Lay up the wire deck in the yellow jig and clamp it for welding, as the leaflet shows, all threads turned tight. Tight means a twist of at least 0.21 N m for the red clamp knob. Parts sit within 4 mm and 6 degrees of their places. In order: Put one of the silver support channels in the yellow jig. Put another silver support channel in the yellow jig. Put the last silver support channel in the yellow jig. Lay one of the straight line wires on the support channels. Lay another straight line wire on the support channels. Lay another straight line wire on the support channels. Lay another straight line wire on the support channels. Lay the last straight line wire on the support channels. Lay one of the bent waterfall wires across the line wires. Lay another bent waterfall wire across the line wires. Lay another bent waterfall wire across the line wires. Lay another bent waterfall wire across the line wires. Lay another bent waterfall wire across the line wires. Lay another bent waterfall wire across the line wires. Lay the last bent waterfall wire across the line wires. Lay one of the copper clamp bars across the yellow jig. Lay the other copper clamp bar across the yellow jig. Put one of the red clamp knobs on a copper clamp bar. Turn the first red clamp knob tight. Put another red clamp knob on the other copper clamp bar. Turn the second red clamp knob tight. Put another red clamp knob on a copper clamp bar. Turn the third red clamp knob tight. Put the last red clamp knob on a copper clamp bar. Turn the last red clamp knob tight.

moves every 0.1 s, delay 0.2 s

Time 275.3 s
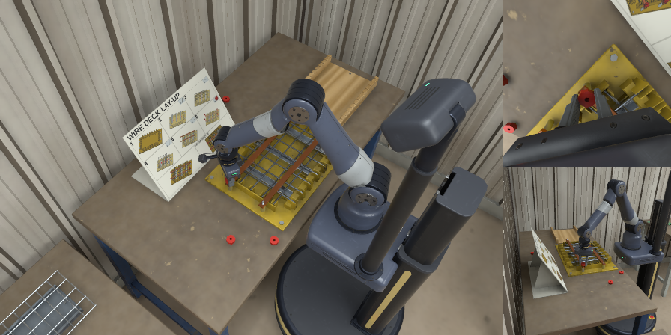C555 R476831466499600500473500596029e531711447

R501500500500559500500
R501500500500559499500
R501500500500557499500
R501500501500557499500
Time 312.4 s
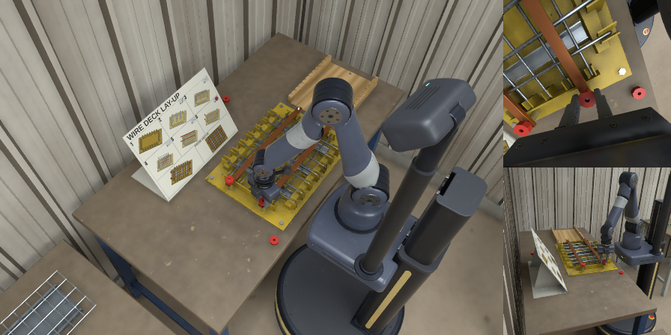C555 R506831443499600500557500418029e546699435

R500499500500527500500
R500499500500515500510
R500499500500507500500
hold
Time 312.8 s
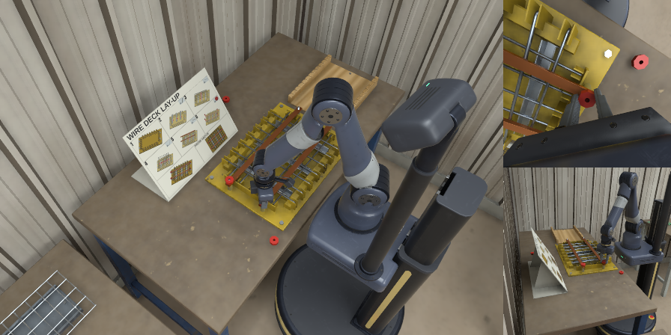C555 R506831443499600500509500400029e546699435

hold
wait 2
R501500500500476500500
R501500500500451500500
R501499500500442500500
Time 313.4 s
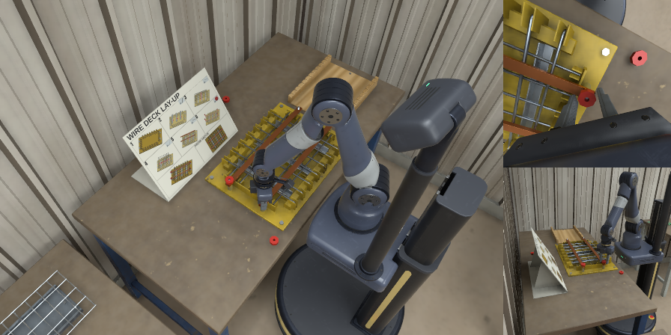C555 R506831443499600500505500400039e546699435

R501499500500443500500
R501500501500443500500
R501500501500442500500
R501499500500442500500
